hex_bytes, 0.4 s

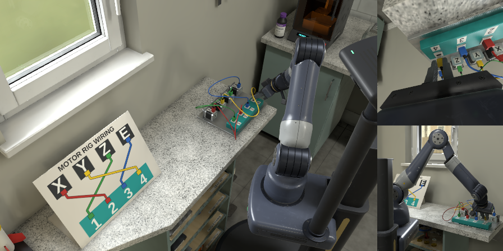R 326 1106 1309, -51 77 37, -61 -2 -80, 15. Base. Camera 1180, 0 71 71, 100 0 0

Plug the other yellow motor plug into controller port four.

8688018857FC80D806FFF800800800
